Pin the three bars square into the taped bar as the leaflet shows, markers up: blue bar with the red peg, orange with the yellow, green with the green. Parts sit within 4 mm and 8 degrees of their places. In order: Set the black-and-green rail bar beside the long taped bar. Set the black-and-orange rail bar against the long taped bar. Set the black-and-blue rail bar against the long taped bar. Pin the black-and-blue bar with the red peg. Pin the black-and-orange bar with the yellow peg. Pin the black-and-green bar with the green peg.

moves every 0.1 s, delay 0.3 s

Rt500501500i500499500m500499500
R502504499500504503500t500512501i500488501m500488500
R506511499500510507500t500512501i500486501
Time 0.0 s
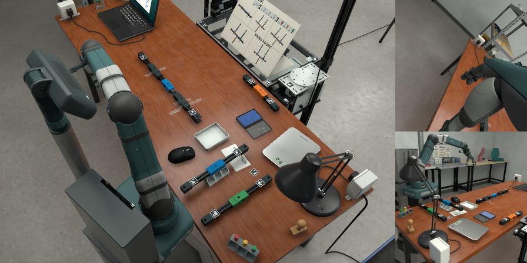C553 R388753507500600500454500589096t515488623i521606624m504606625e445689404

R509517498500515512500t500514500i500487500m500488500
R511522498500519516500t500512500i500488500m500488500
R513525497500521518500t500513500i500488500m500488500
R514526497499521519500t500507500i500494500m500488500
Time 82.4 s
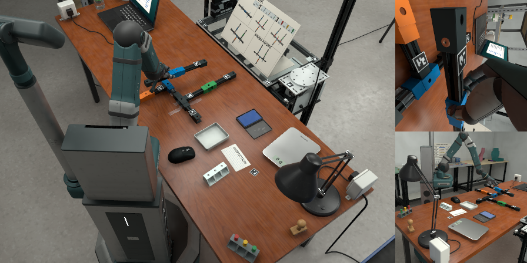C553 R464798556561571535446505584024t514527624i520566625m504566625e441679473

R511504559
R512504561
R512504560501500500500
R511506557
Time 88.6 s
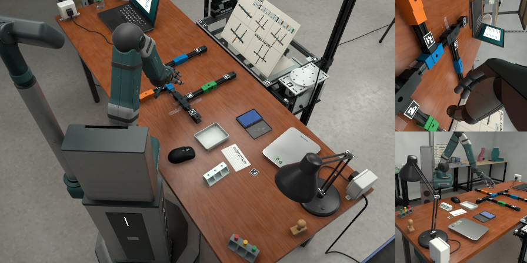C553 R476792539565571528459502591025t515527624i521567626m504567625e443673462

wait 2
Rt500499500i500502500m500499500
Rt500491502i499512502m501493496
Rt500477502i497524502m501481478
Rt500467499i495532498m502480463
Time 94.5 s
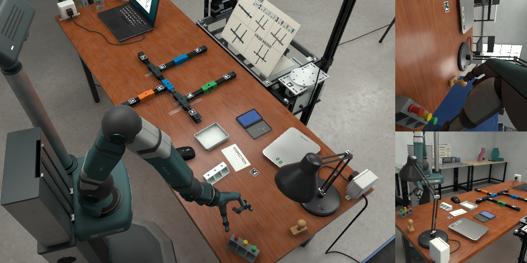C553 R533792366544571446576502565072t515488623i515605623m507544574e449673376

R496516475501507499500t500513500i500487500
R496514478501506499500t500514500i500488500
R497508487501504499500t500513500i500488500
Rt500511500i500488500
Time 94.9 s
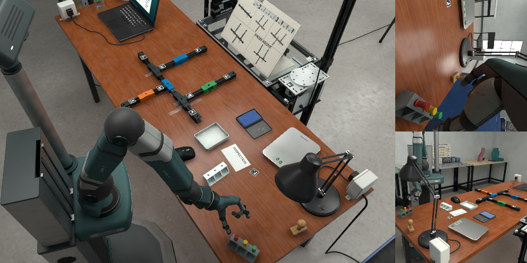C553 R532795362542572444579501561048t515503624i515589625m507544574e452674375

R500500498t500509500i500489500
Rt500509500i500495500
Rt500499500
Rt501507499i501490498m500500499
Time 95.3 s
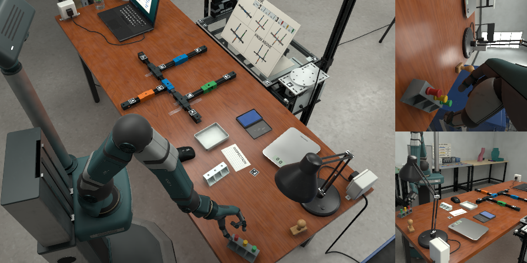C553 R531799356539572443583500556026t515518624i515574625m507544574e455676372

Rt500503500i500498500m499500500
R500506501t501510498i501492498m500500499
R500518504500499500500t500502500i500499500m500500501
R501525505t500499501i500503501
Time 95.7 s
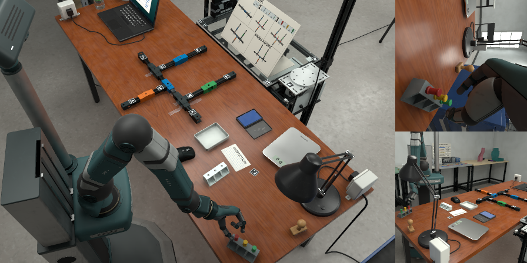C553 R531798356539572443583500556016t515523624i515566625m507544574e455676372

R501525503500499500500i499506501
R500518501t500504501i500498501
R500511501t500506500i500496500
R500505501t500507499i500495500
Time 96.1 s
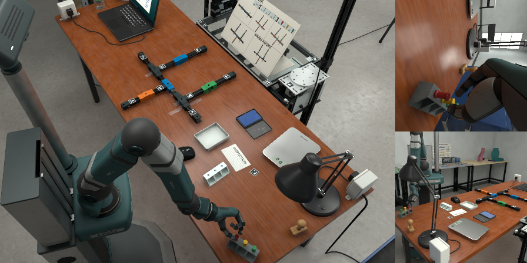C553 R531805357540572443582500557009t515529624i516563625m506544574e462680372

Rt500507500i500494500
R500500500t500505500
Rt500501500i500498500
Rt500504498i501495498m500500499
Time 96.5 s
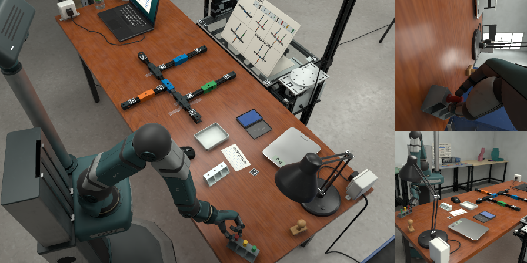C553 R531810357540572443582500557004t515533625i516562625m506544575e467684371

R500495500t501509496i502490496m500500497
R500485500t501512496i502488496
R500476500i502490496m500500497
R499472500i501489496m500500497
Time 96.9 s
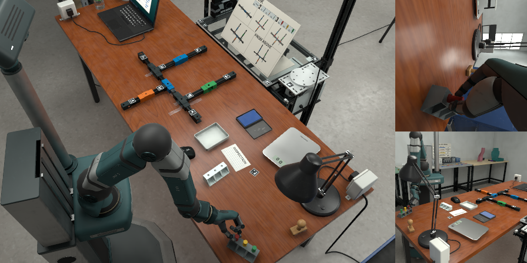C553 R531810357540572443582500557001t515535625i516559626m506544574e467684371

R500471508500498500500t501510497i501491497m500500497
R501471523500494500500t501506498i501495498m500500497
R501478539500490500500t501505499i501496499m500500497
R501490554500487500500i501495499m500500497
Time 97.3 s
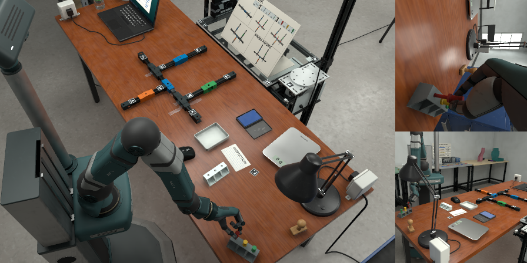C553 R531802357540572443582500557000t515536624i516558625m506544571e459678372

R501499562500485501500t501507498i501493498m500500497
R499502566500484500500t501508497i501492497m500500497
R497502568500484500500t501509497i501491497m500501498
R495502568501484500500t501510497i501490497m500501498
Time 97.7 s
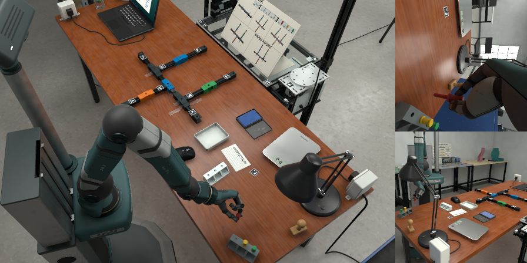C553 R532793372547572449574500568001t516536624i516559625m507544567e449673378

R493502568501484500500t501511496i502489496
R491502568501484500500
R490502568500484500500
R488502568501485500500
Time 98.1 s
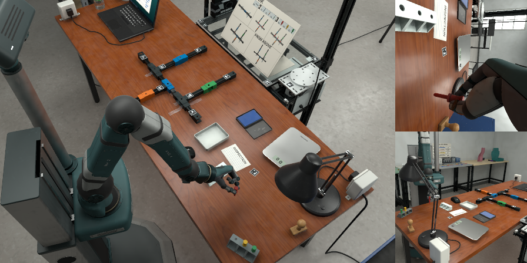C553 R532793400558572461556500583001t516536624i516558625m507545564e450673386

R486502568501485500500
R484502567501485500500
R483502567500486500500
R481502566500486501500
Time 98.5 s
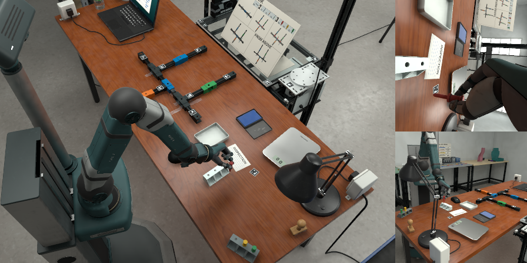C553 R529794427565572474537500593000t516536624i516558625m507545563e450675395

R479502566501486500500
R477502565501487500500
R476502565501487500500
R475502564500488500500
